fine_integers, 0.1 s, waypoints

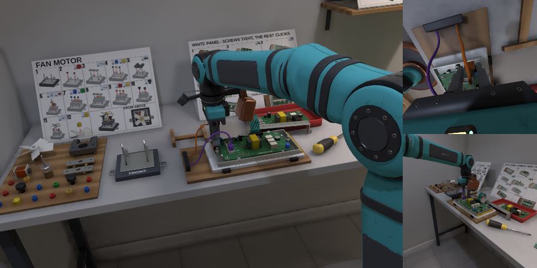R 631 310 65, 0 0 -100, 97 23 0, 29. Camera -210 266 566, 86 9 -50, 5 -100 -8
63077,31014,6507,-19530,-24596,-21,2874

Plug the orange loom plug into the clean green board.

63022,31001,5735,-19536,-24597,-26,2874
